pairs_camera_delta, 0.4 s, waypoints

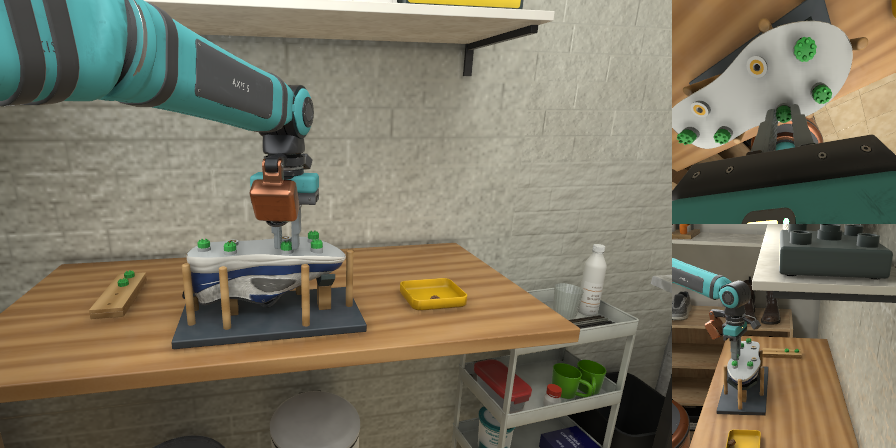R -88 31 740, -1 96 27, 100 3 -9, 20. Camera 398, 1 -96 -27

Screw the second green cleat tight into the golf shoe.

position x=-1 y=+0 z=+0 grip=+12
